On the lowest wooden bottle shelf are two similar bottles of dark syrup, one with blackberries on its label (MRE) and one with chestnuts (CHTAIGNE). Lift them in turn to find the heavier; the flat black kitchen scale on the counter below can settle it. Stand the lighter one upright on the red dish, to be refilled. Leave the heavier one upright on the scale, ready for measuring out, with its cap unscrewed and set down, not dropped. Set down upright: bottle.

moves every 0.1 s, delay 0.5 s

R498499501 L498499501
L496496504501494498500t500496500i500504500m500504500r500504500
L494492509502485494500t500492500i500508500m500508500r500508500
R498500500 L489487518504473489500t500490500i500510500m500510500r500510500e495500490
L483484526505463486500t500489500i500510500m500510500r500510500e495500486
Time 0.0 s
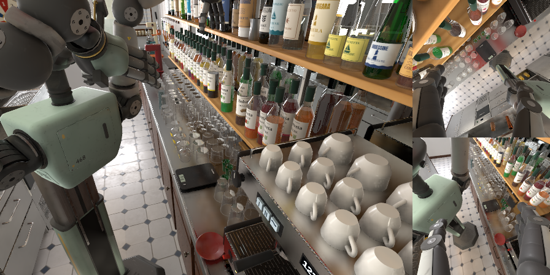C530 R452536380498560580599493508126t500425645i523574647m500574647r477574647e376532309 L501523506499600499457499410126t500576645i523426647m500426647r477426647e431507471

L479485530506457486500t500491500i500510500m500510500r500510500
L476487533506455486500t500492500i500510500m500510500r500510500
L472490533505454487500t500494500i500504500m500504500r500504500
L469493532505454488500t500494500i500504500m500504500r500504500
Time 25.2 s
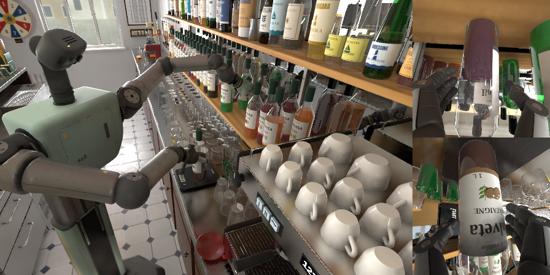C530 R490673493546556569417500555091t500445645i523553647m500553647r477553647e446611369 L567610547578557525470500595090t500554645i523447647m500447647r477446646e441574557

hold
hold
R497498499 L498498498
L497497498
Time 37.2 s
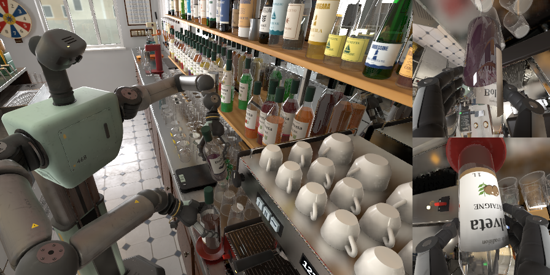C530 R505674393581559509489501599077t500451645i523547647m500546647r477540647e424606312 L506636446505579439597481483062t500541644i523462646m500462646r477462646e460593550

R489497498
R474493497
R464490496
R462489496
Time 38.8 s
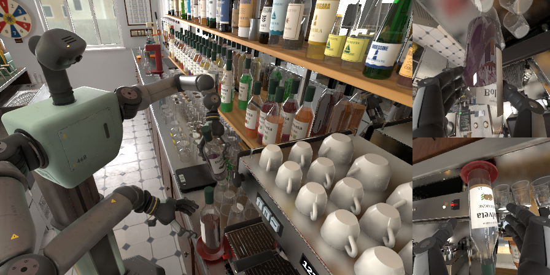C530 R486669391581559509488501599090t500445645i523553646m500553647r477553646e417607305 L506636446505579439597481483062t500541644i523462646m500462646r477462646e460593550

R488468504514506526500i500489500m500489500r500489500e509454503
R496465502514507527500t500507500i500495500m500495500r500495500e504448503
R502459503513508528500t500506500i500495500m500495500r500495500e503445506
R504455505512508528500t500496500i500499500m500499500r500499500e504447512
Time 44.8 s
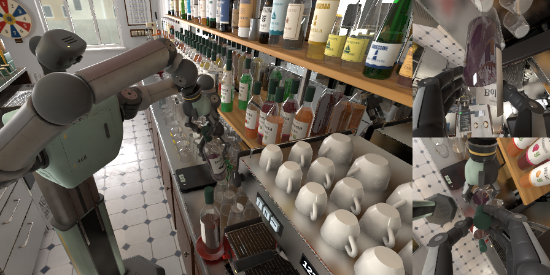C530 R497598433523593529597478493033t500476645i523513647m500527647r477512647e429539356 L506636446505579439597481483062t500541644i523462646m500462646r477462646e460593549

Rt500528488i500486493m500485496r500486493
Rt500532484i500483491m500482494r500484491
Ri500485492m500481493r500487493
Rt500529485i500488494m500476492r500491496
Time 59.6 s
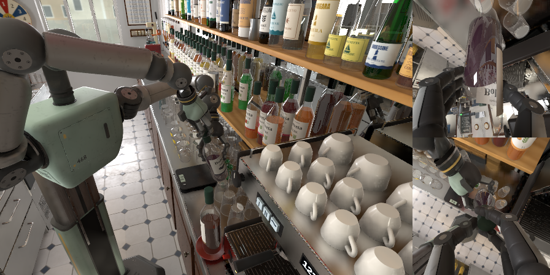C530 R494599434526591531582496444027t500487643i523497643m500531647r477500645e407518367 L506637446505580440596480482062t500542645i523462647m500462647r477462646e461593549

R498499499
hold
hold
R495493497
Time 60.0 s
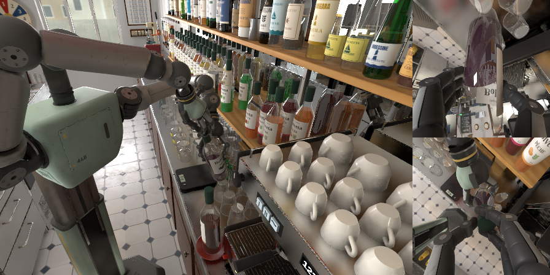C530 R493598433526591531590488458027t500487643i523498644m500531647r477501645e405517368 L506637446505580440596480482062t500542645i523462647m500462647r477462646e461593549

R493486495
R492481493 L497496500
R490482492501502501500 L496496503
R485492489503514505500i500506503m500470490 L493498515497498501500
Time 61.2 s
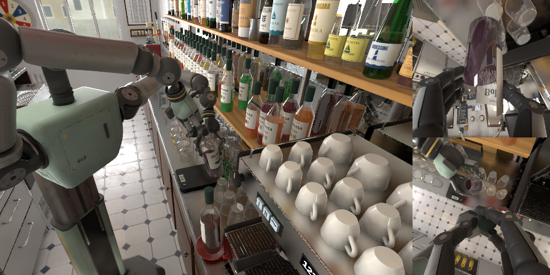C530 R485597427524593527563506422028t500487643i523499645m500532647r477502646e401515361 L501637458505574433598483488062t500542645i523462647m500462647r477462646e444582557

R496535500506550512500e527523501 L487516530495496503500
R496535500506550512500e527525502 L487519528496496503500
R497535500506550511500e526526503 L488520526496496503500
R498536500505551510500e526528503 L489523524497497503500
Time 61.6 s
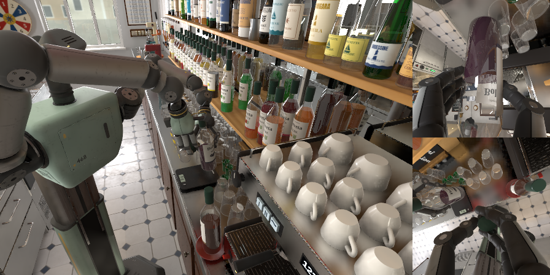C530 R485612426520595522492524403027t500487643i523498645m500532647r477500645e411522358 L496640473504567426599490497062t500542645i523462647m500462647r477462646e426571561

R498536500505551510500e525530505 L490524521498498503500
R499538499504551509500i500502502r500497499e524532506 L491525515499498502500
R501541499504551508500e525536508 L493526510
R504545500503551508500e525540510 L495524505
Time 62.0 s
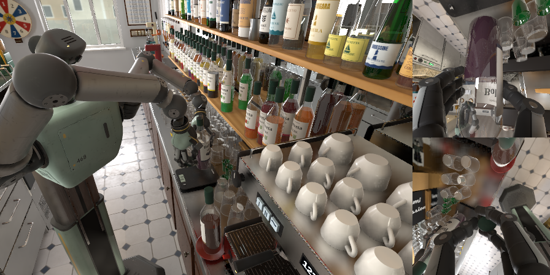C530 R484628427516597517424523439027t500487643i523498644m500532647r477501645e423531358 L491648485506561421600495504062t500542645i523462647m500462647r477462646e416568561

R506549500503551507500e524544512 L497520502
R508551499502551506500e521546513 L498514500
R508551499501548505500e518547515 L498508500500500500500
R506549500499530504500e513542518 L497501500
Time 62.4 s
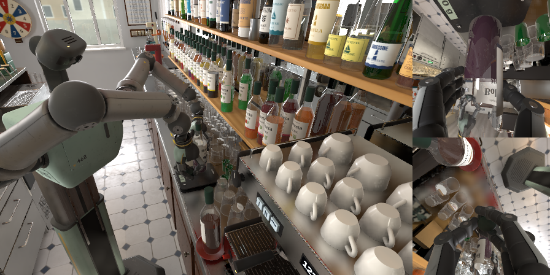C530 R484645427513598511401512511027t500487643i523498645m500532647r477501645e433544359 L488660494507559419600499507062t500542645i523462647m500462647r477462646e416569561

R503547500498511502500e509534520
R501543500e507533516 L497496500
R499539499e505535507
R498535498500499500500t500522488i500503501m500466486r500498499e503532506
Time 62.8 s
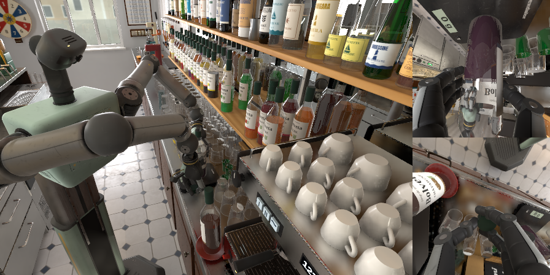C530 R487664427510599507429502571027t500487643i523498645m500532647r477501645e443563363 L488668494507559419600499507062t500542645i523462647m500462647r477462646e421572562

R499527498t500520490i500504501m500468488r500500501e502523506
R499518499t500516492i500506502m500471490r500502501e502518504
R498511500e502514503
R498505500i500506503r500500499
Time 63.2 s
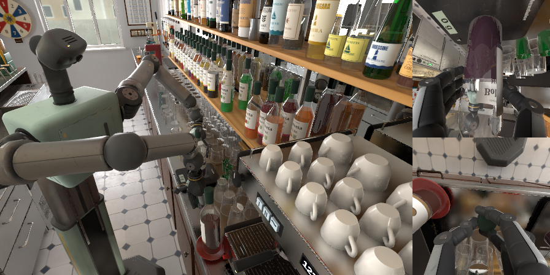C530 R490688427507600503451501587027t500487643i523498645m500532647r477501645e448579369 L488669495507558419600499507062t500542645i523462647m500462647r477462646e421573562

R498500499
hold
hold
hold
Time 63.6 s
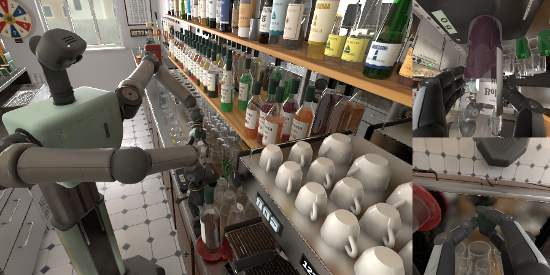C530 R490699427506600503450501587027t500487643i523499645m500532647r477502646e448590370 L488669494507559419600499507062t500542645i523462647m500462647r477462646e421573562

L498499500
Rr500501501 L498502500
L498503500
L498503500
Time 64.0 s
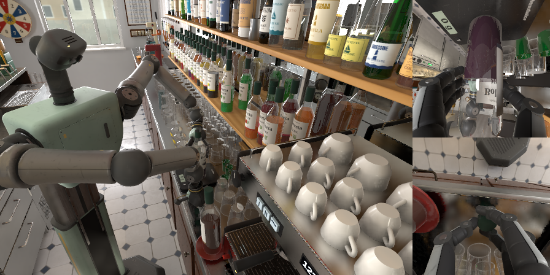C530 R490700427507600503450501587028t500487643i523499645m500532647r477502645e448592370 L488670495507559419600499507062t500542645i523462647m500462647r477462646e421573562

L498502500
L498502500
L498502500
L498497500
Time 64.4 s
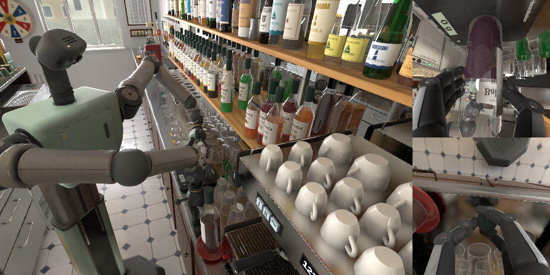C530 R490700427507600503450501587028t500487643i523499645m500532647r477502645e448592370 L488671495507559419600499507062t500542645i523462647m500462647r477462646e422573562

L498496500500500500500t500465492i500520496r500520497
hold
hold
L498497499
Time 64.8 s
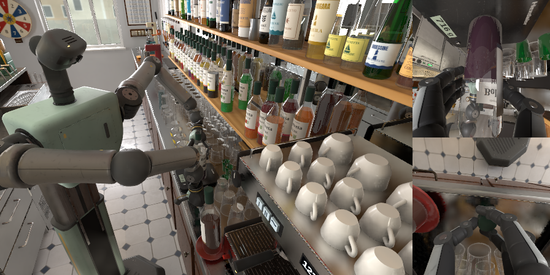C530 R490700427507600503450501587028t500487643i523499645m500532647r477502645e448592370 L488673495507558419600499507062t500542645i523462647m500463647r477463646e423574562

hold
Rt500516493i500504502m500471491 Lt500466492i500519496m500519496r500519497
L498499499t500483498i500509499m500509499r500509499
Lt500501500i500500501m500500501r500501500
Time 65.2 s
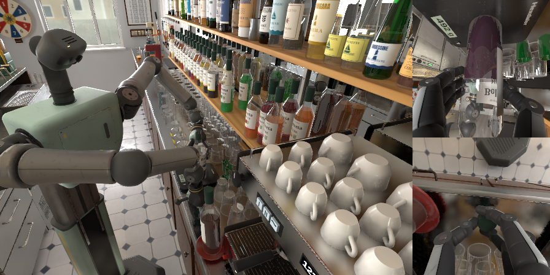C530 R490700427507600503450501587028t500487643i523499645m500532647r477502645e448592370 L488673495506558419600499507062t500542645i523463647m500463647r477463646e423574562

Li500499500m500499500r500499500
hold
Lt500499500i500499500m500499500r500499500
Lt500501500i500498500m500498500r500498500
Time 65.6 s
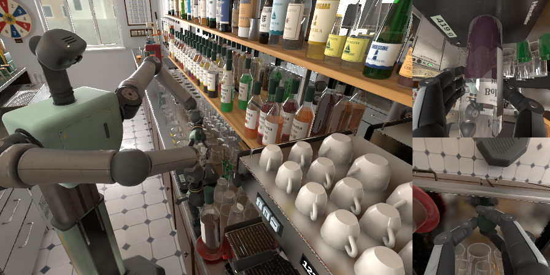C530 R490700427507600503450501587028t500487643i523499645m500532647r477502645e448592370 L488672494506558419600499507062t500543645i523463647m500463647r477463647e423574562

Lt500504500i500494500m500494500r500494500
Lt500508500i500490500m500490500r500490500
L498499500t500512500i500488500m500488500r500488500
Lt500509500i500490500r500490500
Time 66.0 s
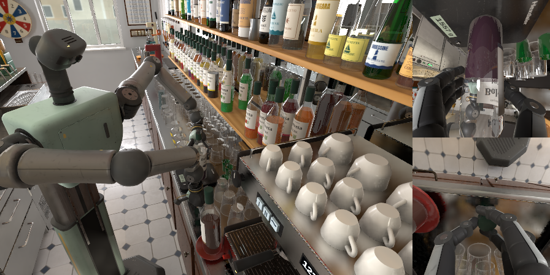C530 R490700427507600503450501587028t500487643i523499645m500532647r477502646e448592370 L488672494507558419600499507067t500546645i523462647m500461647r477461647e423574562

Lt500503500r500494500
Lt500499500
hold
hold
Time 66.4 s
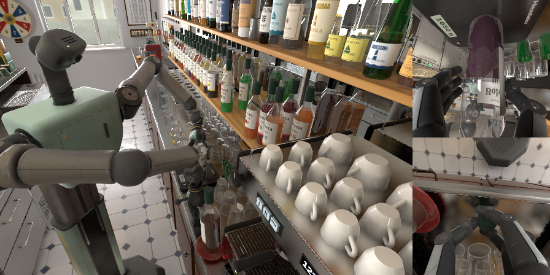C530 R490700427507600503450501587028t500487643i523499646m500532647r477502646e448592370 L488672494506558419600499507079t500550645i523455647m500455647r477455647e423574562

L498494510
L497487525
L496484534
L496484535
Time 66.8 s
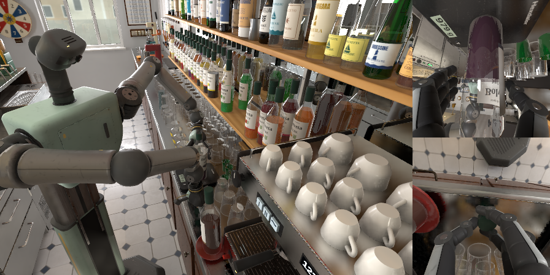C530 R490700427507600503450501587028t500487643i523499646m500532647r477502646e448592370 L488673494507558419600499507090t500556645i523447647m500448647r477447647e423574562

L496486528
L498490519
L499494510
hold
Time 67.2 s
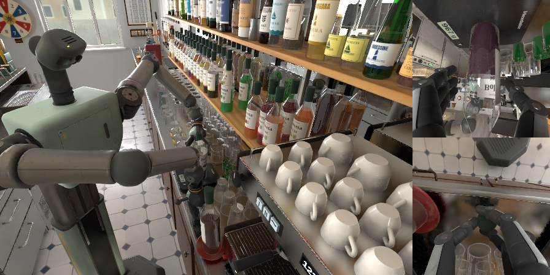C530 R490700427507600503450501587028t500487643i523499646m500532647r477502646e448592370 L487669502507558419600498507089t500555645i523447647m500448647r477447647e421572562

L498499500
hold
hold
hold
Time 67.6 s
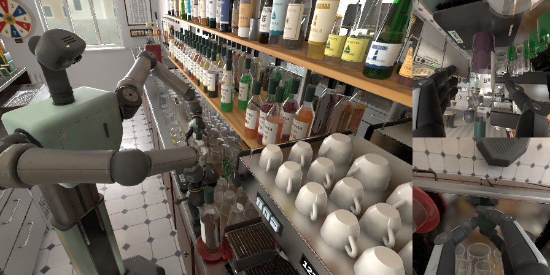C530 R490700427507600503450501587028t500487643i523499646m500532647r477502646e448592370 L486664513507558419600498507089t500555645i523447647m500448647r477447647e418568561

hold
R499501500
R500503500
R500504500
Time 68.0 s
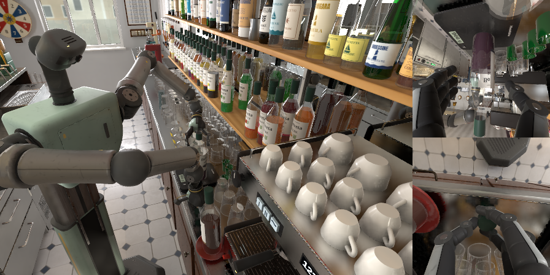C530 R490700427507600503450501587028t500487643i523499646m500532647r477502646e448592370 L486664513507558419600499507089t500555645i523447647m500448647r477447647e418567561

R499504500e500510502
R498504500e499511500
R498503499e499509500
R499503499
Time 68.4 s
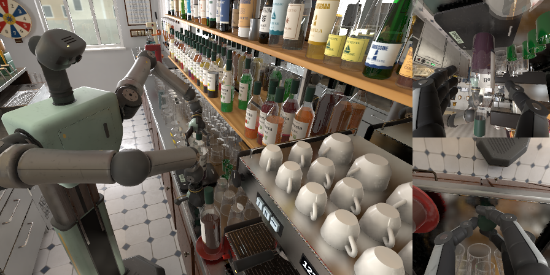C530 R490700427507600503450501587028t500487643i523499646m500532647r477502646e448592370 L486664513507558419600499507089t500555645i523447647m500448647r477447647e418567561

R499504499
R499504499
R498503500
R498503500
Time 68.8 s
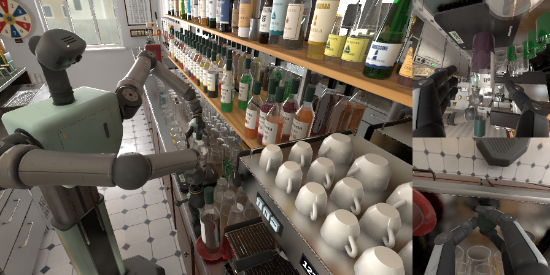C530 R490703427507600503450501587028t500487643i523499646m500532647r477502646e448595371 L486664513507558419600499507089t500555645i523447647m500448647r477447647e418567561

R498504499
R499504499
R498499499t500518491i500502500m500469489r500499500
Rt500520490i500501500m500468488r500498500
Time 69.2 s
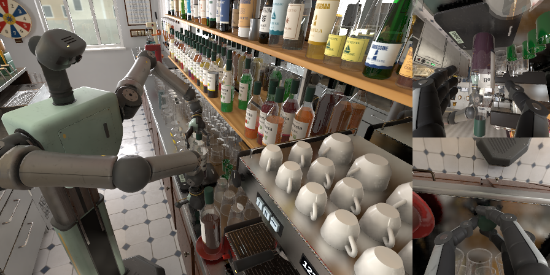C530 R491705427507600503450501587028t500487643i523499646m500532647r477502646e448597371 L486664513507558419600499507089t500555645i523447647m500448647r477447647e418567561

hold
R499499500i500502501
hold
hold
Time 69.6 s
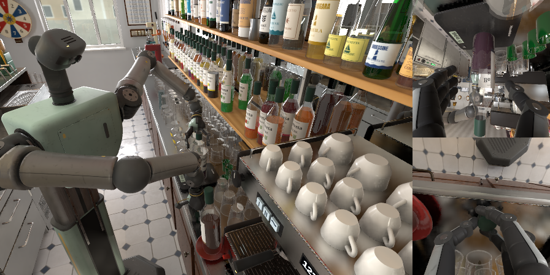C530 R490706427506600503450501587028t500487643i523499645m500532647r477502645e448598371 L486664513507558419600499507089t500555645i523447647m500448647r477447647e418567561

Rt500516493m500475492
Rt500506498i500501501m500490498r500499500
Rt500499500i500501500m500500501r500501500
Rm500501500
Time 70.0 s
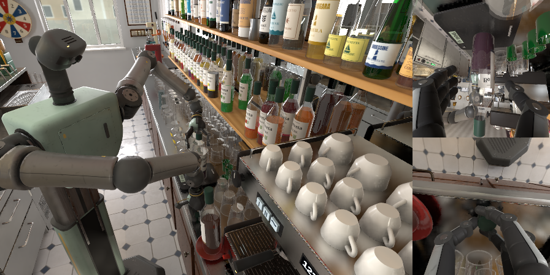C530 R490706427506600503450501587027t500487643i523498645m500532647r477502646e448598371 L486664513507558419600499507089t500555645i523447647m500448647r477447647e418567561

Ri500502500r500501500
Rt500499499m500500499r500502500
Rt500498500i500504501m500502500r500503500
Rt500492500i500511501m500505500r500510500
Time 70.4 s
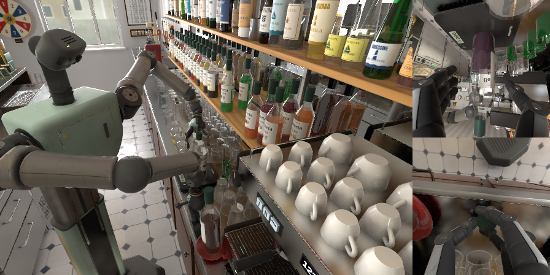C530 R490705427507600503450501587029t500486644i523498645m500533647r477502646e448598371 L486664513507558419600499507089t500555645i523447647m500448647r477447647e418567561

Rt500488501i500517501m500509500r500519500
Rt500486501i500525501m500513499r500521499
Rt500485501i500533500m500515498r500527499
Rt500487501i500539499m500514498r500532498
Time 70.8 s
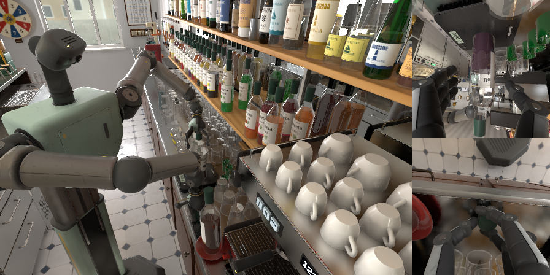C530 R490705427507600503450501587033t500485643i523499644m500535647r477503646e448598371 L486664513507558419600499507089t500555645i523447647m500448647r477447647e418567561

Ri500535498m500508499r500529498
R499499499t500496500i500527498m500500501r500522498
Rt500498500i500519498m500491502
Ri500513500m500484504r500507501
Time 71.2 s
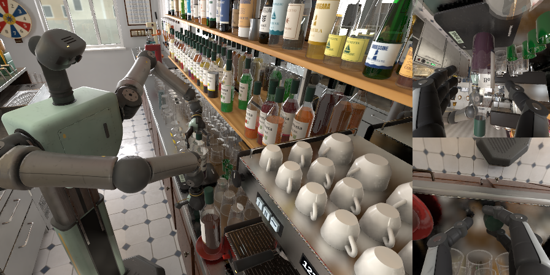C530 R490705427507600503450501587058t500474644i523515644m500549647r477519645e448598371 L486664513507558419600499507089t500555645i523447647m500448647r477447647e418567561

Ri500508501m500480504r500502502
Ri500490503m500488502r500491503
Ri500482503m500494500r500485502
Ri500483502r500486501
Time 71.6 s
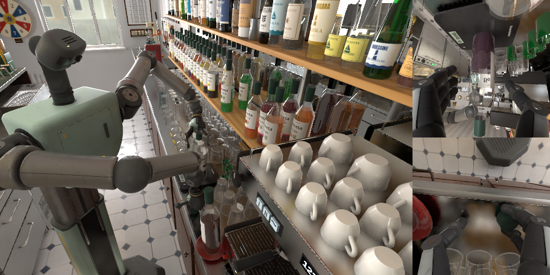C530 R490706427507600503450501587090t500464645i523544643m500571643r477546643e448598371 L486664513507558419600499507089t500555645i523447647m500448647r477447647e418567561

Ri500488501m500498500r500491501
Ri500492500m500498500
Ri500494501
Ri500495501m500497500
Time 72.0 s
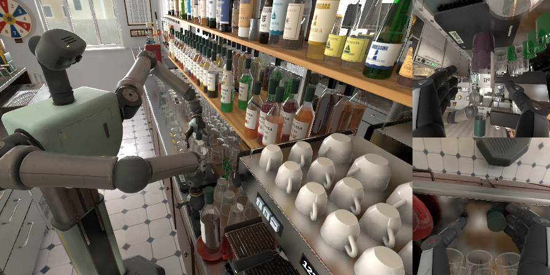C530 R490705427507600503450501587071t500464645i523550645m500552647r477547645e448598371 L486664513507558419600499507089t500555645i523447647m500448647r477447647e418567561

Rm500497500
Rm500497500
Ri500497500m500497500
Rm500497500
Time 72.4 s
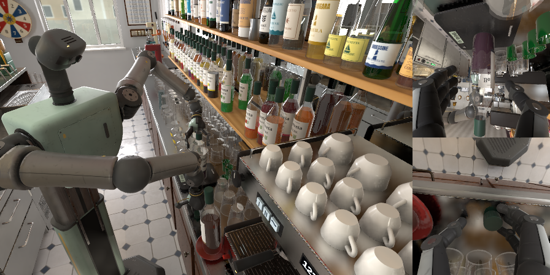C530 R490705427506600503450501587069t500463645i523537646m500550646r477536647e448598371 L486664513507558419600499507089t500555645i523447647m500448647r477447647e418567561

R499498499m500496500 L499498501
R499483499 L498490511
R498465500i500501500m500497500 L497481523
R493455498i500502500m500497500 L496477528
